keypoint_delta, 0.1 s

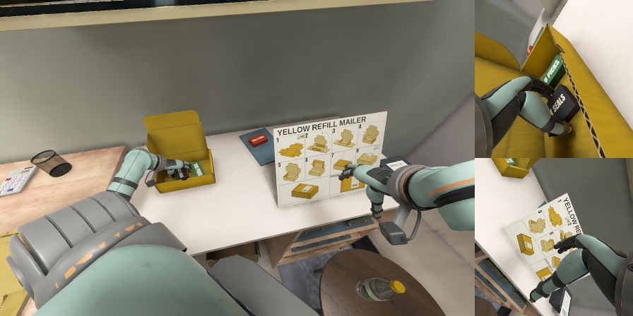R 263 327 185, 27 96 7, -24 0 97, 81, tips 13 -10 103, 18 89 104, 3 89 105. L -276 562 437, -8 98 19, -87 2 -49, 59, tips 12 -3 104, 18 -75 105, 3 -75 105. Base. Head 36 44. Camera 578, -3 73 68, 100 4 0

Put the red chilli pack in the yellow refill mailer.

R500500500499500504501500496t500500500m500500500 L500500500495500497505500502t500503500i500498500m500497500 B500500500
